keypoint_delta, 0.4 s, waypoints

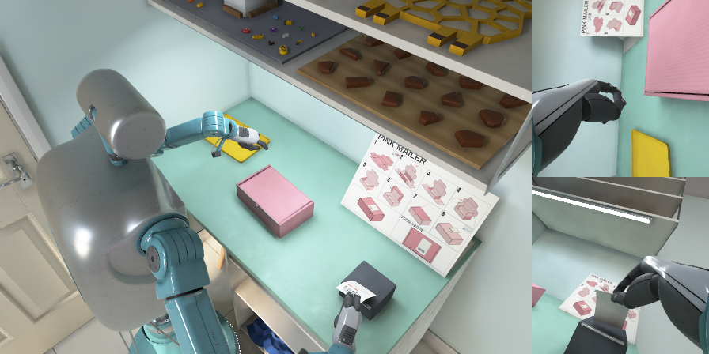R 192 1007 511, 21 41 89, 35 -88 32, 0, tips 15 42 124, 17 53 125, 6 44 70. L -87 987 1093, -4 87 49, -100 0 -8, 0, tips 33 -78 95, 29 -110 122, 6 -40 64. Base. Camera 1962, -2 73 69, 100 3 0

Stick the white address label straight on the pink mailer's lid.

R489472491498502499501494502t501510497i502491496m500500495 Lt500499499i500500500m500500500 B500500500
